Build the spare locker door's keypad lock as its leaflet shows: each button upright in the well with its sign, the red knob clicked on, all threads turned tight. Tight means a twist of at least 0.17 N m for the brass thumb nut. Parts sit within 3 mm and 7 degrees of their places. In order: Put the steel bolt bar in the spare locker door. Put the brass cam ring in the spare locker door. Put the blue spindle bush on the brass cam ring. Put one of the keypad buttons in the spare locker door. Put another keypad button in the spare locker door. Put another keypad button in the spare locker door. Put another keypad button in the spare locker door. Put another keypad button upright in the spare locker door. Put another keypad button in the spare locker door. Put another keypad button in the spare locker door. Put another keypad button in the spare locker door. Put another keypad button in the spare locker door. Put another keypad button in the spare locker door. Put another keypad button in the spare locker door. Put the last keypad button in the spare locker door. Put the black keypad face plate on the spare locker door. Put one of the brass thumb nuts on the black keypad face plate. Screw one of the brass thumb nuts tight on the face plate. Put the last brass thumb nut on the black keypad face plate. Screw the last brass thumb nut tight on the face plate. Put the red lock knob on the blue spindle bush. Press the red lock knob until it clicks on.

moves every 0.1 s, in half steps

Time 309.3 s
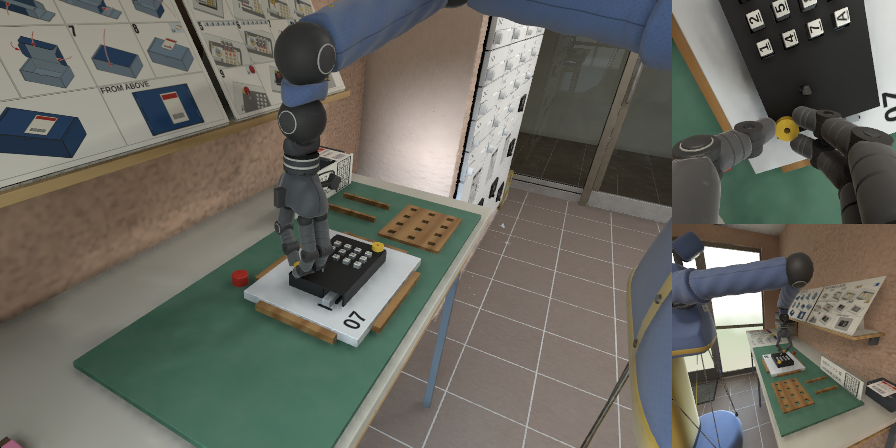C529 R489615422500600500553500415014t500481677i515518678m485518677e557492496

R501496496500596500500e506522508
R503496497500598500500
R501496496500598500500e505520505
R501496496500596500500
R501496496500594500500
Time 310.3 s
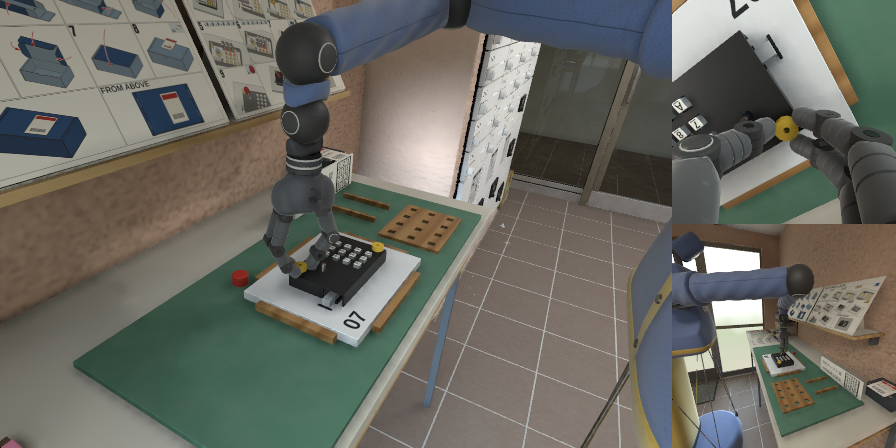C529 R490615422500600500405500468014t500481677i515517678m485517677e559502498

R499496496500592500500t500506498i500496499m500497499e502516500
R499496496500590500500t500502500i500499500m500499500e499482498
R499496496500584500500t500499500i500501500m500501500e497474495
R499496496500554500500t500498500i500502500m500503500
R501498496500516500500t500497499i500504500m500504500
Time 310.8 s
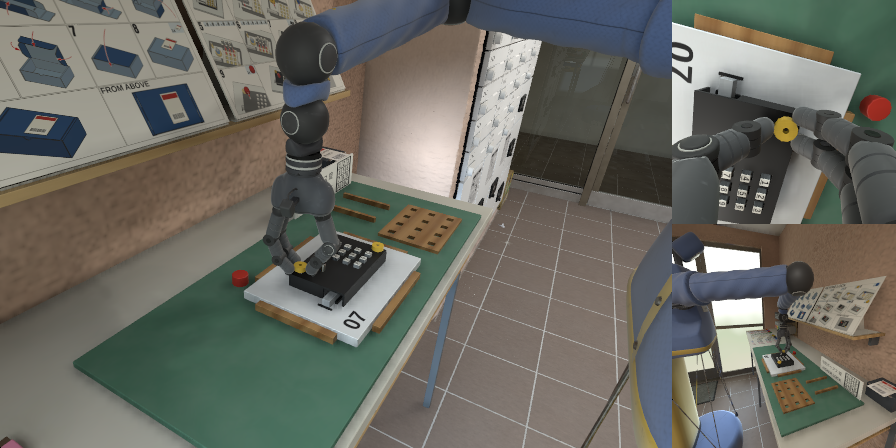C529 R489614421500600500406500534018t500478677i515518678m485519677e559500498

R500496500500466500500
R500498500500426500500i500503500m500501500
R500496498500408500500m500501500e499482498
R500496498502404500500
R500496498502406500500i500501500m500501501
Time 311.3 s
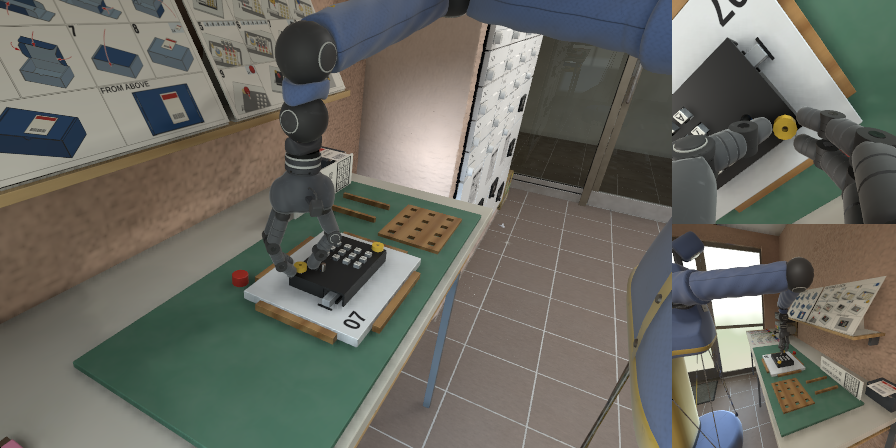C529 R489614422500600500407500462023t500476677i515522678m485521677e558496497

R500500498500406500500e502486500
R500498500500406500500
R498496500500406500500e502482500
R499496498500406500500
R499498498500408500500e497480495
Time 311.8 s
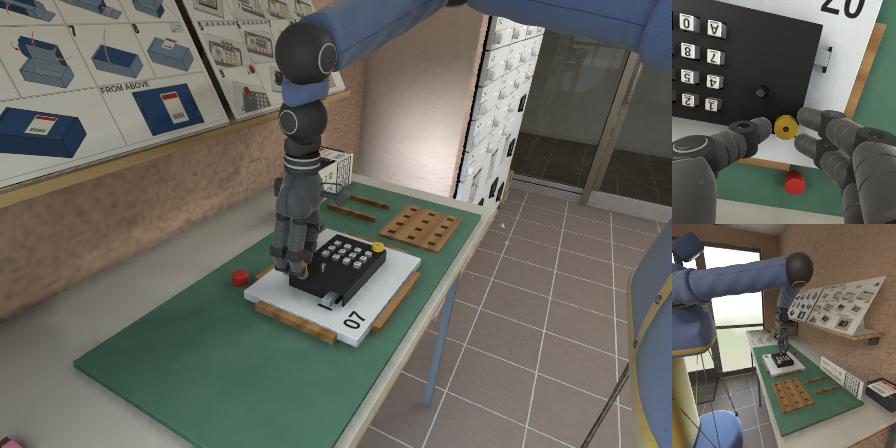C529 R489614422500600500471500404024t500476677i515522678m485522678e557492496

R499498498500408500500
R500496498500406500500
R499498496500406502500e499484496
R499498496500406502500
R499496496500404500500
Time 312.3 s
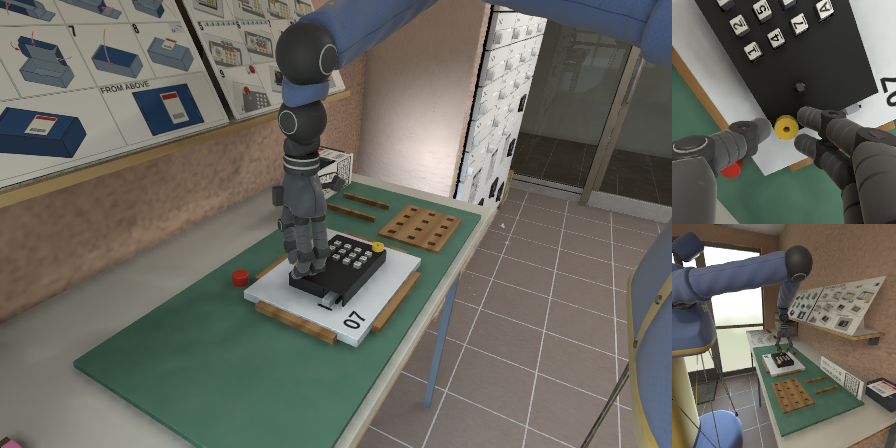C529 R489614422500600500556500417024t500476677i515523678m485522678e556486494

R499496496500404500500e496480493
R501498496500406500500
R501496496500410500500e500500500
R501498496500412500500
R501498496500408502500
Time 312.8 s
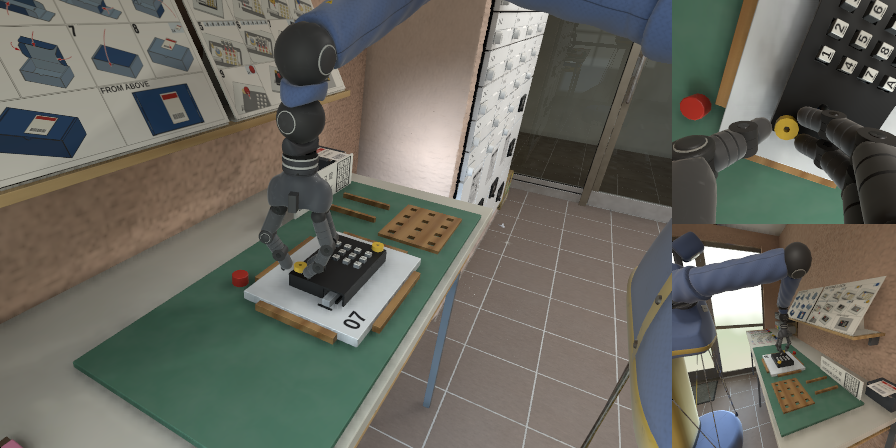C529 R488614422500600500600500490024t500476677i515523678m485522678e555482492

R501498496500404502500e498480493
R503498495500404500500
R501496494500402500500
R501498496500402500500e496480491
R503498497500402502500
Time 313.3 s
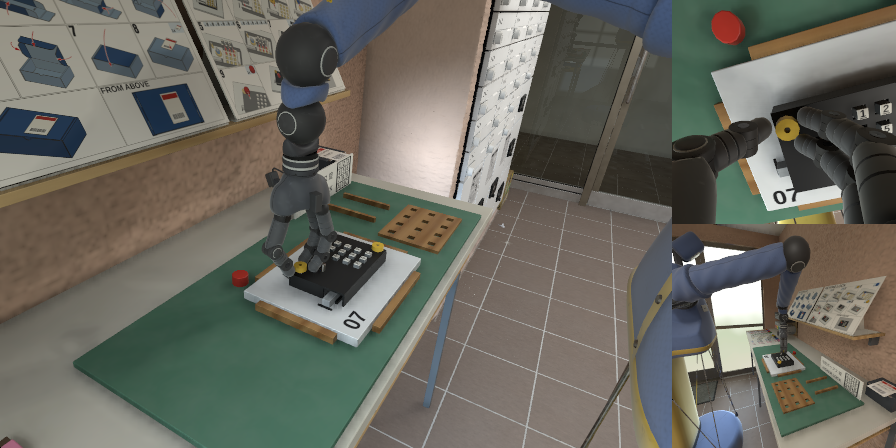C529 R488615421500600500568500574024t500476677i515523678m485522678e553476489

R503496497500402502500e500474492
R503496497500402500500
R503498497500402500500
R503498497500404500500
R504498499500404500500e495476486
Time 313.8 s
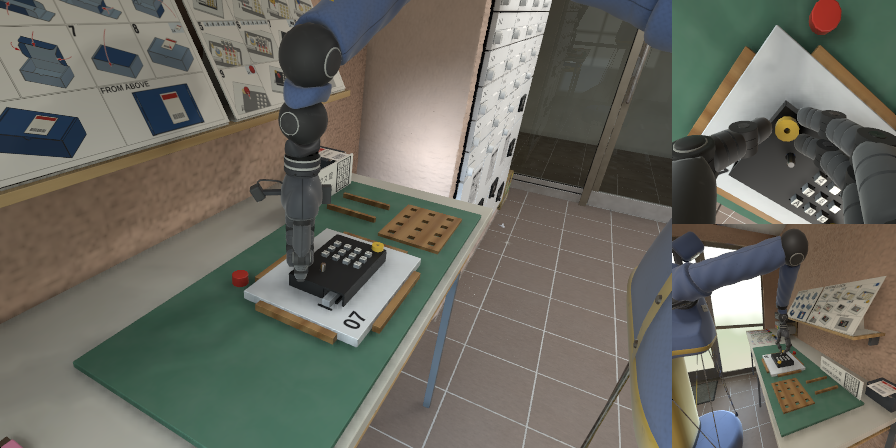C529 R489615421500600500482500598024t500476677i515523678m485522678e552470486

R502496499500402500500
R502496499500402502500
R502498499500426500500
R502498500500466500500
R500496498500492500500
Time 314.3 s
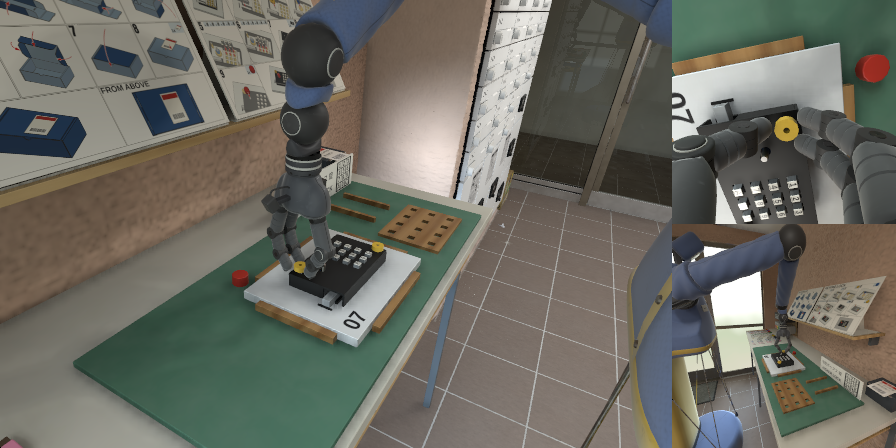C529 R490615421500600500428500569024t500476677i515523678m485522678e551464483

R500498498
hold
R501498496500504500500t500505500i500494500m500494500
R501496496500508500500
R500496498500530500500t500505500e503506505
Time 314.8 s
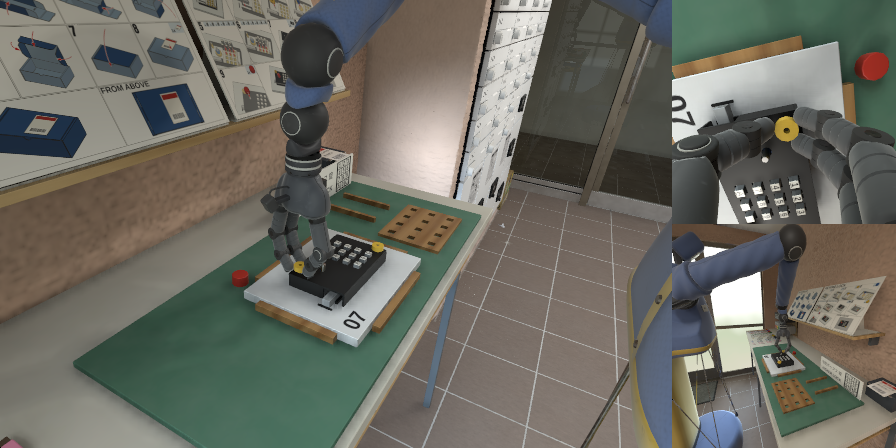C529 R489614421500600500432500573017t500479677i515518679m485519679e552464483

R499498498500564500500t500501499i500499499m500498499
R499498496500588500500t500504498i500498498m500497498
R499498496500596500500t500507497i500496498m500495498e505528515
R499498498502596499500
R499496498502596499500t500506498i500496499m500494498
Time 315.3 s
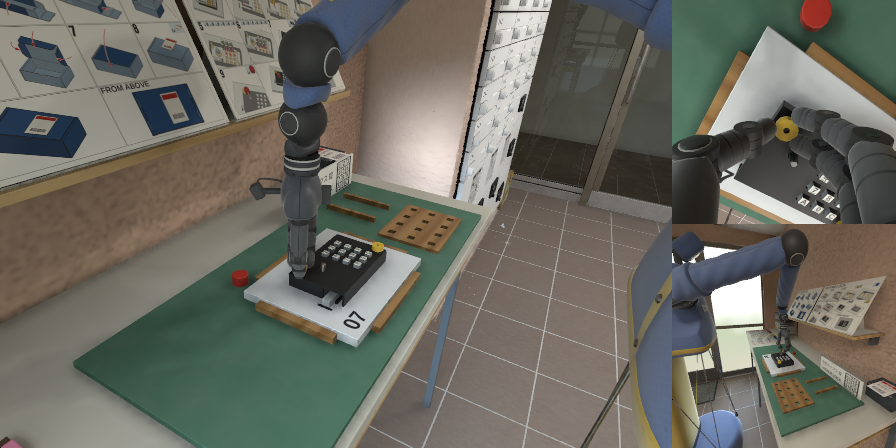C529 R489615421500600500509500600013t500481676i515517677m485517678e552470486

R499496498500598500500t500506498i500496499
R499498498500598500500e508528516
R500496498500596500500t500506498
R499496498502596500500
R499496498502598500500e504526511
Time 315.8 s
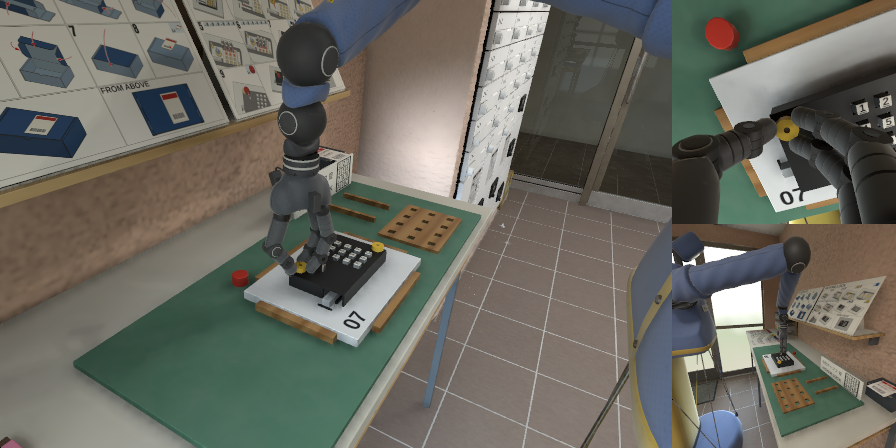C529 R488615421500600500585500553012t500482676i515516677m485516678e554477490

R500496498500598500500
R500496498500596500500
R500498500500596498500e504524509
R500496498500598498500
R500496498500598500500
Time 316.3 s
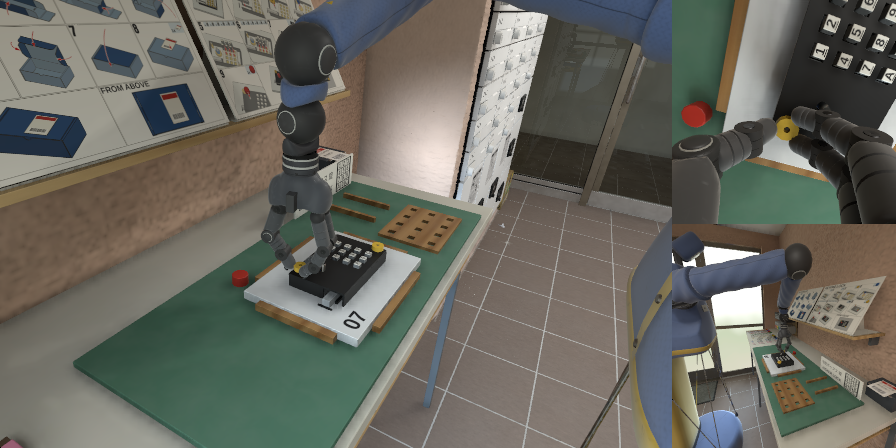C529 R488615422500600500593500465012t500482676i515516678m485516677e555483493

R500496498500598500500e509524513
R502496499500598500500
R500496498502596499500
R500496498500596498500e504522507
R501496496500598500500
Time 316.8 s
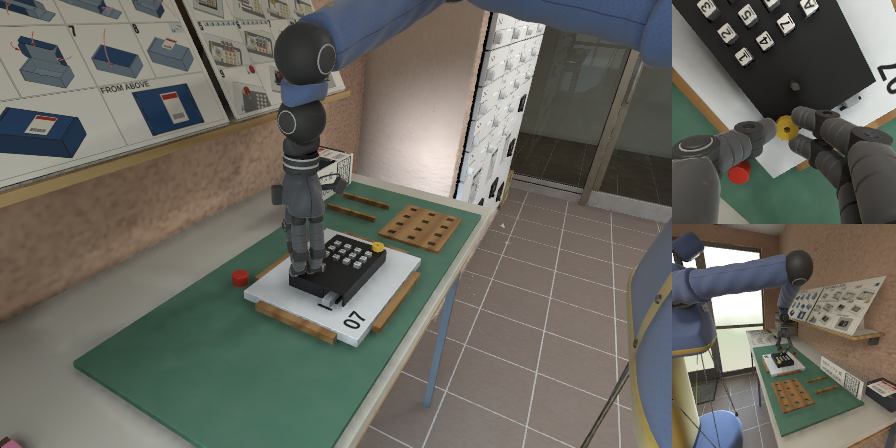C529 R489615422500600500528500404012t500482676i515516678m485516677e557490495

R503496497502598500500e508520510
R503496497500596500500
R501496496500596500500e506522508
R501498496500594500500
R501496496500594500500e505520505
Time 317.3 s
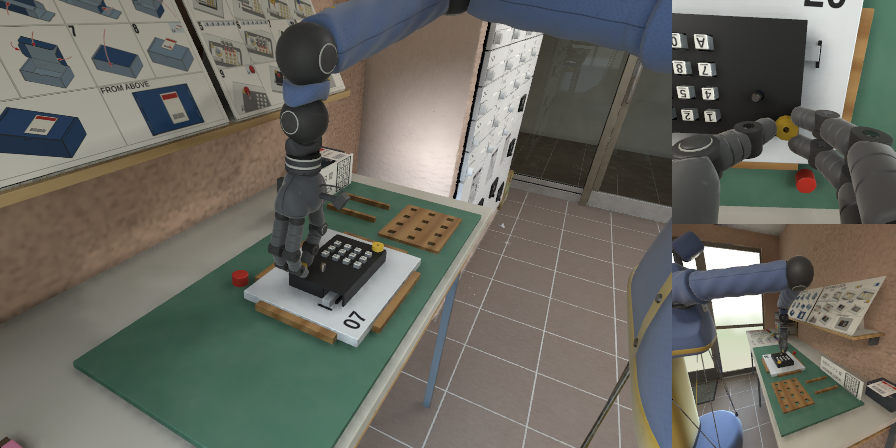C529 R489615422500600500442500419012t500481676i515516677m485515677e558495497

R501496496500594500500
R501496496500592498500
R501496496500592498500e501516502
R501498496500594500500m500497500
R499496496502594500500t500503499i500498500m500499500
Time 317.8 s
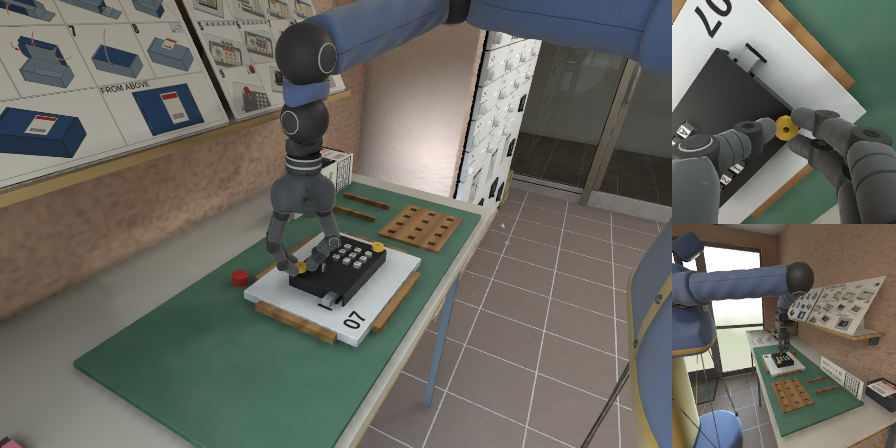C529 R490615422500600500400500494012t500481676i515516678m485516678e559500498

R499496496502594500500t500499500i500501500m500501500e503516505
R499498496500570500500t500499500i500502500m500502500
R501498496500530500500t500498500i500504500m500503500
R500498498500482500500t500497500i500504500m500503500
R500496498500436500500
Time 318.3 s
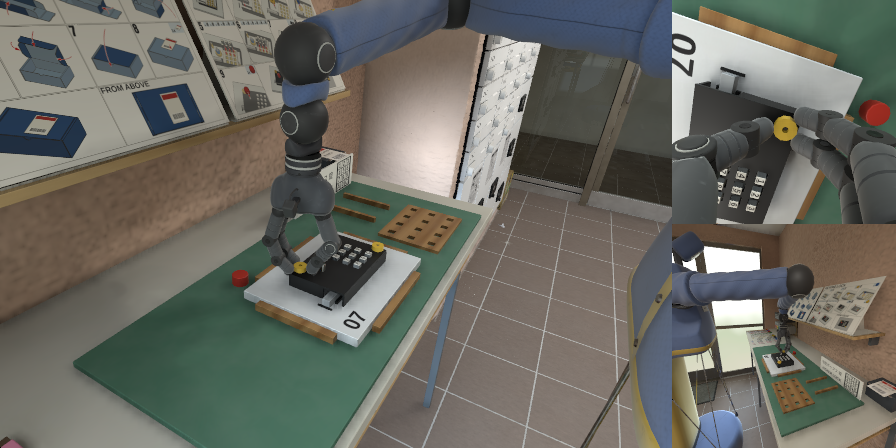C529 R489615422500600500402500520020t500477677i515520678m485519678e559502498

R500496498500412500500t500499500i500502500m500502500e503484503
R500496498500406500500i500502500m500503500
R502498500500406500500e502482500
R500498500500406502500
R498496500500406502500t500499500
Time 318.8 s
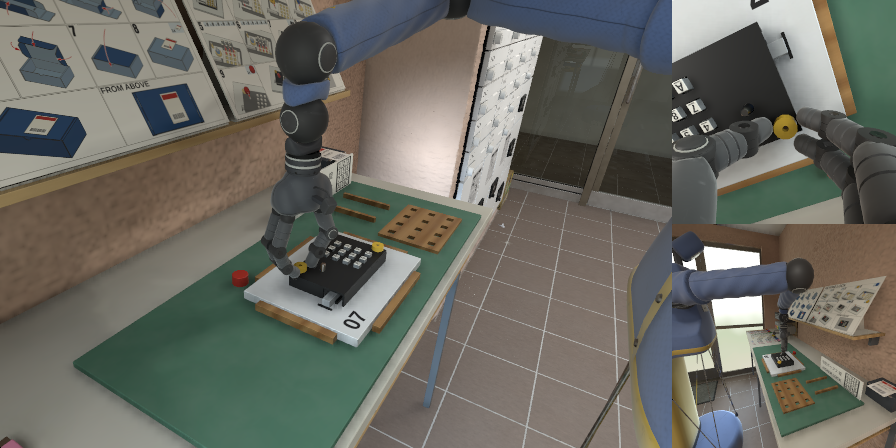C529 R489614422500600500423500437023t500477677i515522678m485522678e559497498

R500498498500406500500e497484495
R499498498502406500500
R499496498502406500500
R499496498500406500500e499484498
R500498498500408500500
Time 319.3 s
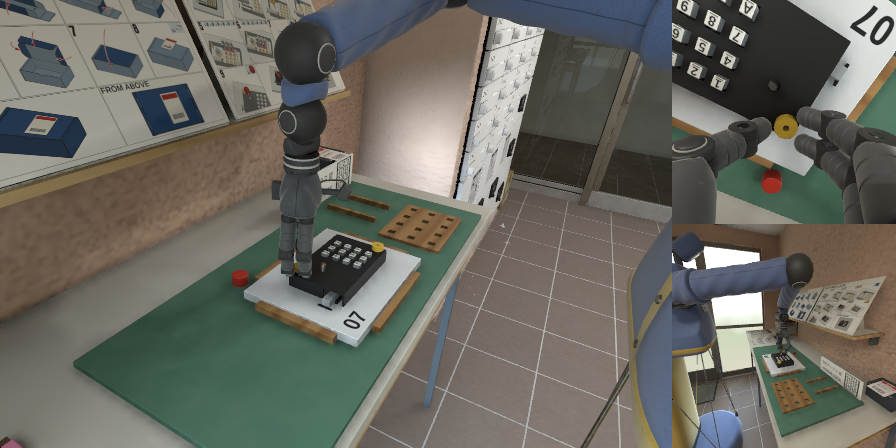C529 R489614422500600500501500400024t500476677i515522678m485522678e557492496

R500498498500408500500e497484495
R499498496500406500500
R499496496500404500500e496480493
R499496496500404502500
R499496496500402502500
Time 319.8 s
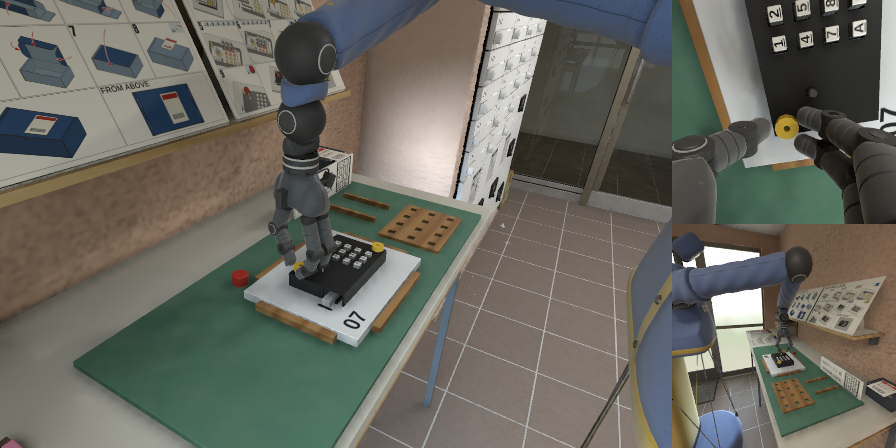C529 R488614422500600500579500439024t500476677i515522678m485522678e556487494

R501498496500402500500e496480493
R499498494500402500500
R501498494500402500500
R501498496500402500500e498478493
R503498497500402500500
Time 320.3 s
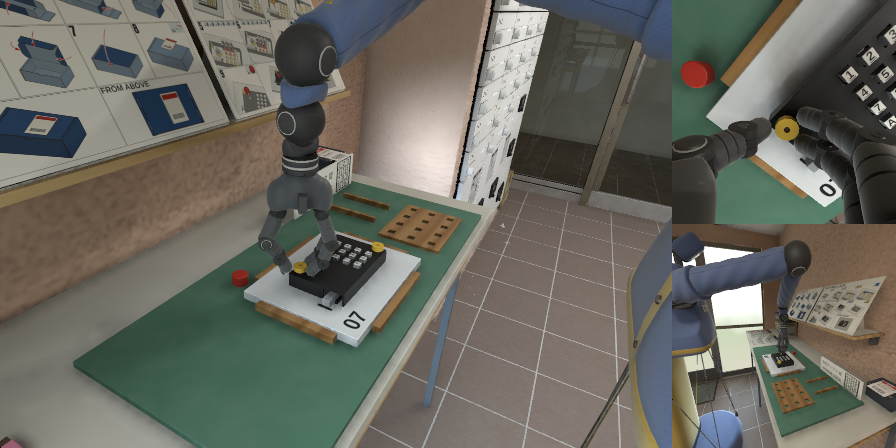C529 R488615421500600500596500527024t500476677i515522678m485522678e554481491

R501496496500404502500
R503496497500404502500e498478491
R503496497500402500500
R503496497500402500500
R503498497500402500500e498478491
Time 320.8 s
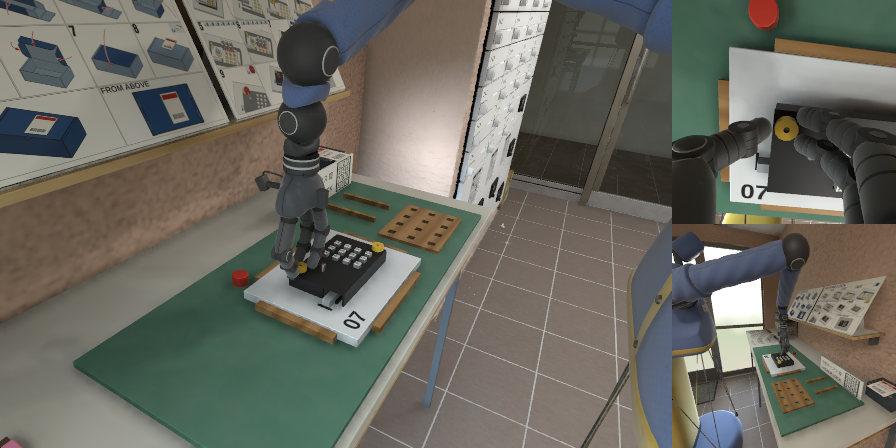C529 R489614421500600500536500593024t500476677i515522678m485522678e553474488

R505498497500402500500
R503496497500402500500
R503498497500402500500e495480488
R502498499500404500500
R502498500500404500500e495478486
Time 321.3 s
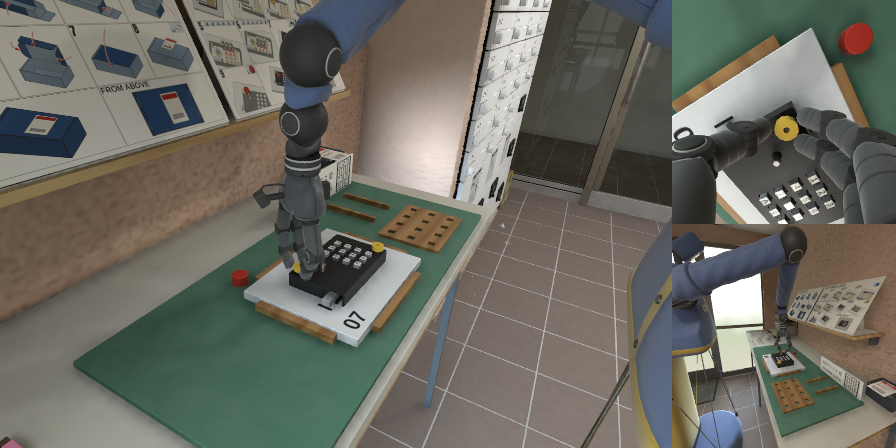C529 R489615421500600500447500585024t500476677i515522678m485522678e552467485

R502498499500426500500
R500496498498464500500
R500496498
hold
hold
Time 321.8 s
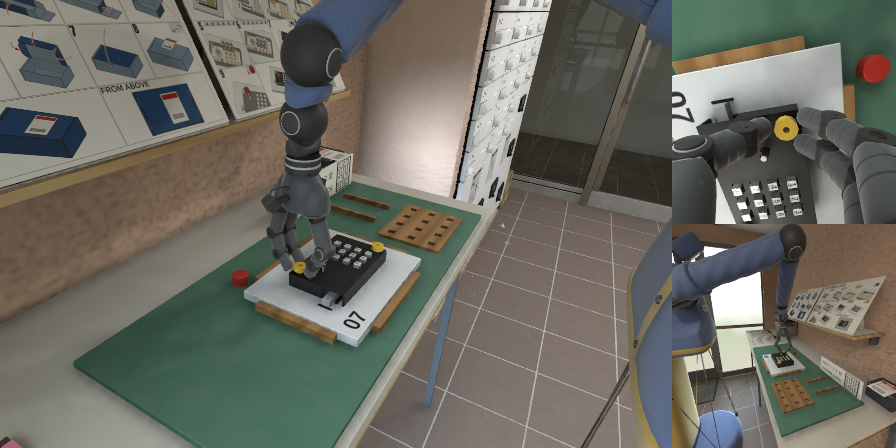C529 R489615421500600500428501569024t500476677i515522678m485522678e552464483

R501498496502506500500t500505500i500496500m500496500
R501498496502516500500
R501498496500546500500t500505500i500496500m500496500e504514509
R500498498500578500500t500501500i500499500m500499500
R500498498500594500500t500503498i500498499m500498499
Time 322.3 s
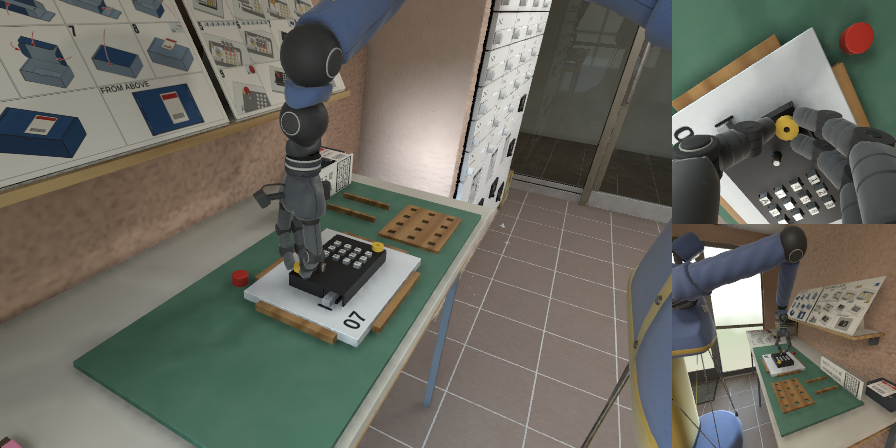C529 R489615421500600500463500593016t500480677i515518678m485518678e552467485

R499498498500596500500t500506498i500496499m500496499e506526516
R499498498502598500500t500507497i500495498m500495498
R499498496502598500500t500507498m500496499
R499496498500598500500t500508498i500496499
R499496498500596500500t500507498e504526511
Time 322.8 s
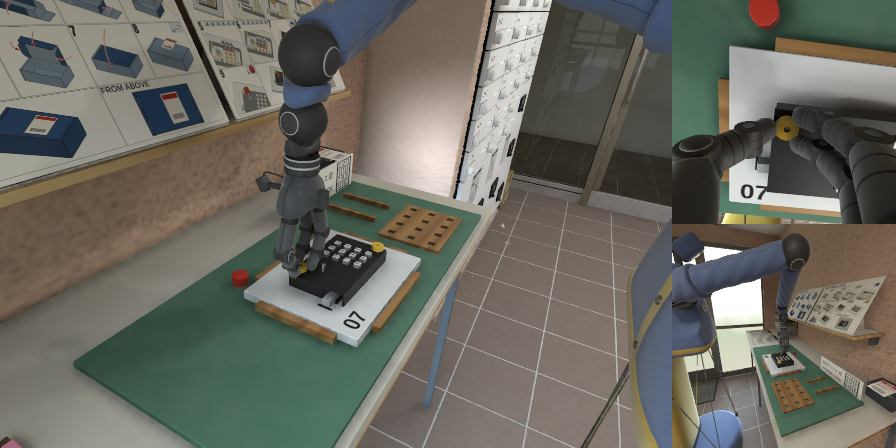C529 R489615421500600500552500585013t500481676i515517677m485517677e554474489

R500498498500596498500m500496499
R500496498500598498500
R500496500500598500500e507526512
R500498500502596500500
R502496499502598500500
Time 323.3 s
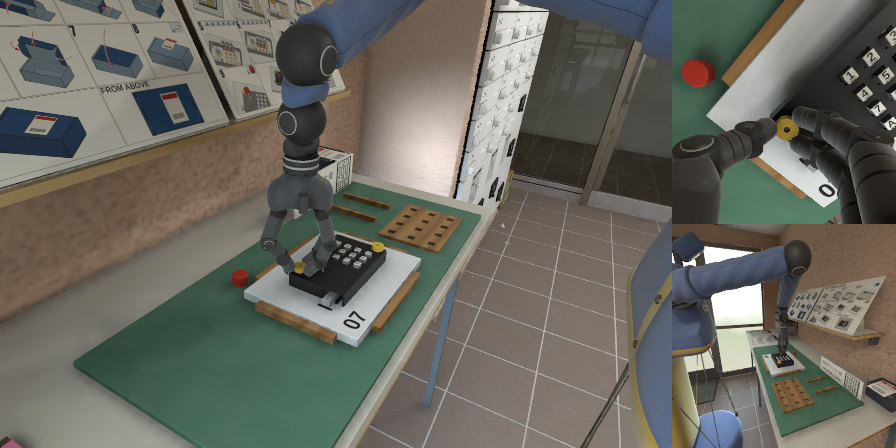C529 R488615421500600500600500510013t500482676i515517678m485517678e555480492

R500496498500598500500e507526512
R502498500500596500500
R502498499500598498500
R502496499500598498500e506522510
R502498499500598500500
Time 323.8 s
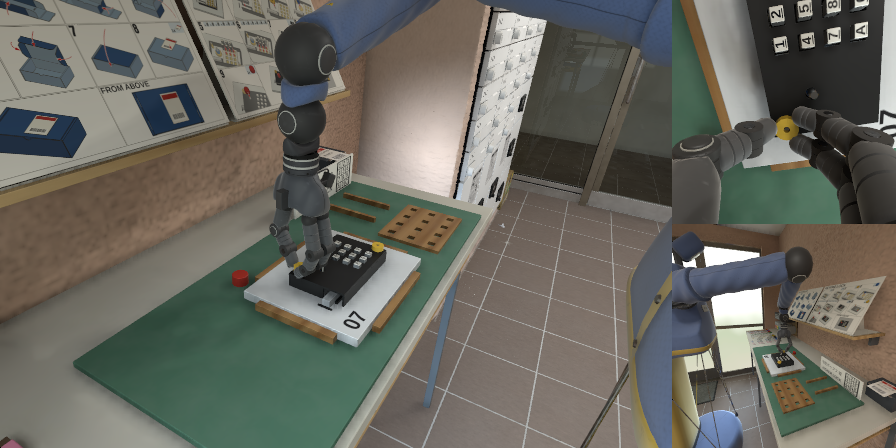C529 R488615422500600500568500426013t500481676i515517678m485517678e556487494

R503496497500596500500
R502496499500596500500e506520508
R503498497500596498500
R503496497500596498500
R503496497500594500500e505522505
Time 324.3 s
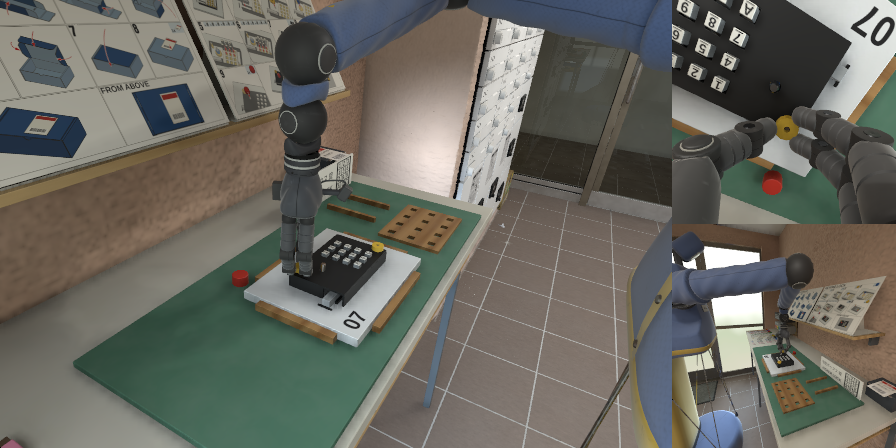C529 R489615422500600500483500401013t500481677i515517678m485517678e558493496

R503498497500594500500
R503498497500594500500
R501496496500592500500e505520505
R501496494500592498500
R501496494500594498500
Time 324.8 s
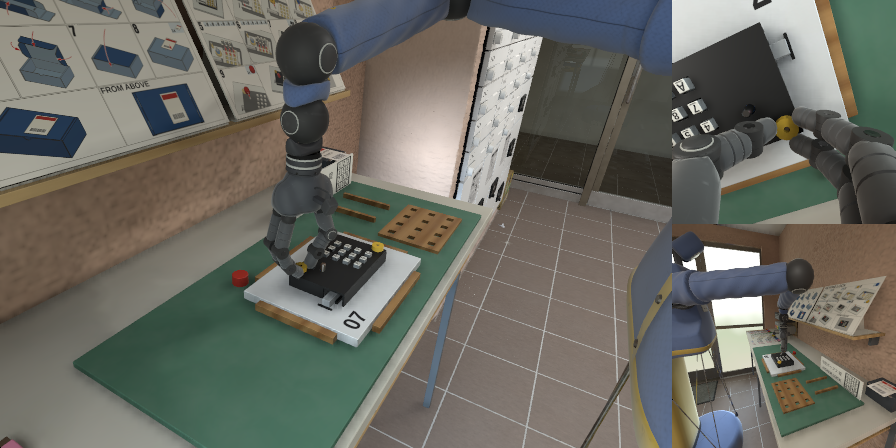C529 R490615422500600500413500450013t500481676i515517678m485517678e559498498

R501498496500594500500e503518503
R501496496502594500500t500505498i500497499m500497499
R501496494502594500500t500502500i500499500m500499500
R499498496500588500500t500499500i500501500m500501500e503518503
R499498496500554500500t500498500i500502500m500502500
